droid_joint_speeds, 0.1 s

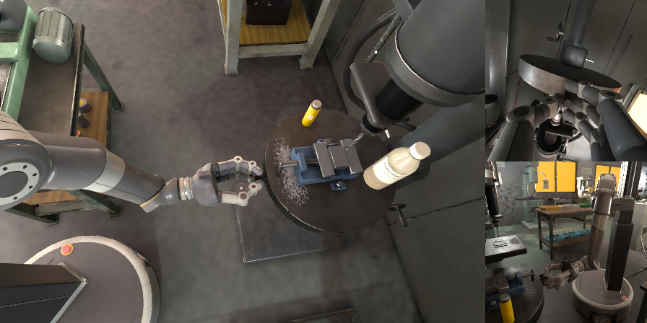R joints -84 91 -5 77 -164 94 45, 362 671 787, 76 64 0, -63 75 -22, 12, tips 0 -16 175, 30 6 175, 0 20 179, -30 6 175. Torso joints 826. Camera 407 422 1465, -14 37 -92, 85 52 8

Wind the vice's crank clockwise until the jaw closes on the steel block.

[-0.01, 0.03, 0.18, -0.23, -0.04, -0.02, 1.86, 1.00, 0.000, -0.009, 0.010, 0.000, 0.000, 0.000, 0.000, 0.000, 0.000, 0.000, 0.000, 0.000, -0.002]
